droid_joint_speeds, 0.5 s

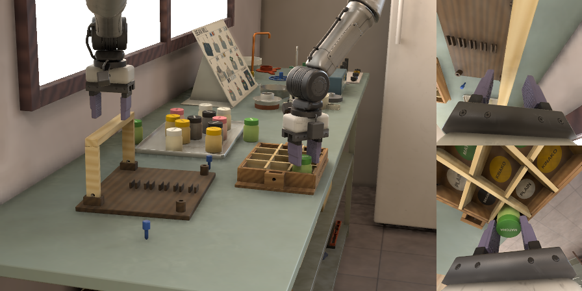R joints -47 -7 -42 70 -50 -46 96, -149 45 69, 0 0 -100, -48 -88 0, 39. L joints -13 54 -45 114 26 -65 -18, 198 310 179, 0 0 -100, 93 36 0, 55. Torso joints 673. Base. Camera -806 1523 539, 50 -83 -27, -85 -52 2

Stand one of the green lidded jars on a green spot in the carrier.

[0.00, 0.00, 0.00, 0.01, 0.00, 0.00, 0.00, 0.42, 0.00, 0.00, 0.00, 0.00, 0.00, 0.00, 0.00, 0.42, 0.000, 0.000, 0.000, 0.000]
